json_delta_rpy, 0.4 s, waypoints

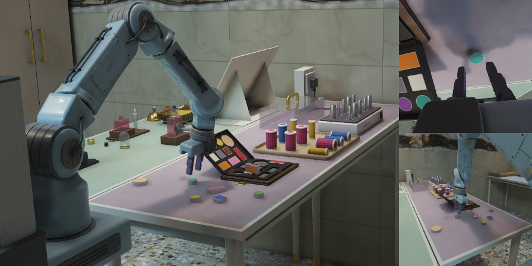R 612 -15 846, 0 22 -98, -100 1 0, 35. Camera -925 -1009 1375, 82 52 -23, 53 -85 -5

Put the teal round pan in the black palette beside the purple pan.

{"arm": {"position": {"x": -2.8, "y": 3.9, "z": -3.3}, "rotation": {"roll": 0.2, "pitch": 0.0, "yaw": 0.0}}}
